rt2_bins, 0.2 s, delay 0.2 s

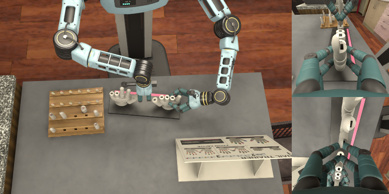R 491 -30 140, 6 1 -100, -99 12 -6, 2, tips 19 -8 130, 19 10 131, -19 5 130, -19 -5 130. L 518 96 85, -22 -89 -41, -97 24 0, 22, tips 18 18 130, 19 -20 130, -19 -19 130, -19 18 130. Base. Camera 994 -103 1445, -35 6 -93, 16 99 0

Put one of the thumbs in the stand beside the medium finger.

0 128 128 128 128 128 128 255 128 127 129 128 128 128 128 128 128 128 128 128 128 128 128 128 128 128 240 128 128 128 128 128 128 128 128 128 128 128 128 128 128 128
